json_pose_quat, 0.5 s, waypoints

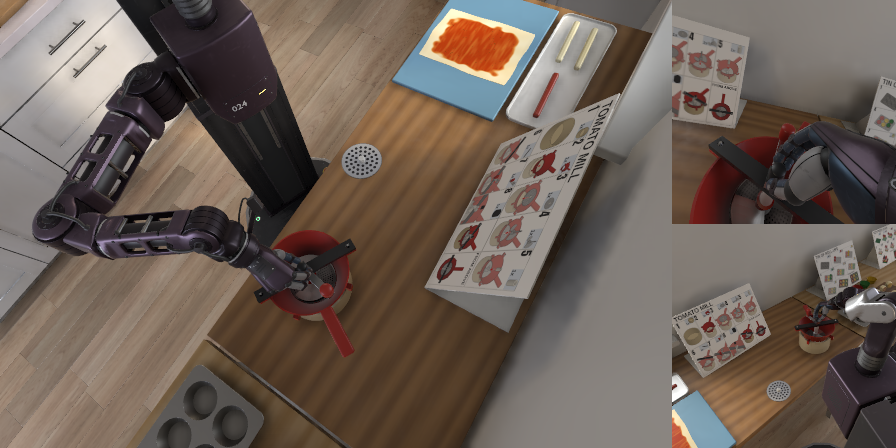R 516 -121 171, -3 41 -91, 100 4 -2, 18, tips 13 22 104, 20 53 105, 5 53 104, -9 36 47, -18 35 43. Base. Camera 782 -94 883, -39 10 -92, 56 82 -14
{"arm": {"position": [0.516, -0.121, 0.171], "rotation": [0.157, -0.679, -0.704, -0.140], "gripper": 0.018, "thumb": [0.013, 0.022, 0.104], "index": [0.020, 0.053, 0.105], "middle": [0.005, 0.053, 0.104], "ring": [-0.009, 0.036, 0.047], "little": [-0.018, 0.035, 0.043]}, "base": [0.000, 0.000, 0.000]}

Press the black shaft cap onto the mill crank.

{"arm": {"gripper": 0.029, "thumb": [0.012, 0.019, 0.104], "index": [0.020, 0.061, 0.105], "middle": [0.005, 0.060, 0.105], "ring": [-0.009, 0.033, 0.054], "little": [-0.018, 0.034, 0.048]}}
